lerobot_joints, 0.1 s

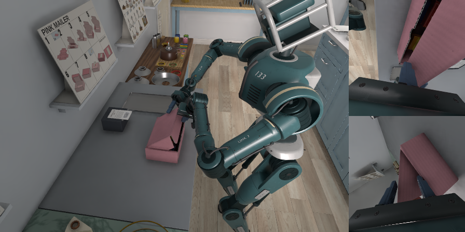R joints 60 64 -94 114 -43 3 32, 452 -118 113, 48 79 -39, -43 -18 -88, 53. L joints 61 21 -79 114 50 -74 -7, 392 -67 124, 27 -44 -86, 95 -3 31, 0. Torso joints 418. Base. Camera 440 847 869, 0 -78 -62, -100 0 0
{"right_j1.pos": 60.3, "right_j2.pos": 63.9, "right_j3.pos": -94.4, "right_j4.pos": 113.9, "right_j5.pos": -43.0, "right_j6.pos": 2.7, "right_j7.pos": 32.0, "right_grip.pos": 49, "left_j1.pos": 61.3, "left_j2.pos": 20.6, "left_j3.pos": -79.0, "left_j4.pos": 114.4, "left_j5.pos": 49.8, "left_j6.pos": -74.1, "left_j7.pos": -6.6, "left_grip.pos": 0, "t1.pos": 418.5, "forward.pos": 0.0, "left.pos": 0.0, "turn_left.pos": 0.0}

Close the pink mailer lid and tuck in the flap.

{"right_j1.pos": 60.0, "right_j2.pos": 63.8, "right_j3.pos": -94.8, "right_j4.pos": 113.3, "right_j5.pos": -42.9, "right_j6.pos": 3.1, "right_j7.pos": 32.1, "right_grip.pos": 49, "left_j1.pos": 61.1, "left_j2.pos": 20.5, "left_j3.pos": -79.1, "left_j4.pos": 114.0, "left_j5.pos": 49.6, "left_j6.pos": -73.9, "left_j7.pos": -6.8, "left_grip.pos": 0, "t1.pos": 418.1, "forward.pos": 0.1, "left.pos": 0.1, "turn_left.pos": 0.0}
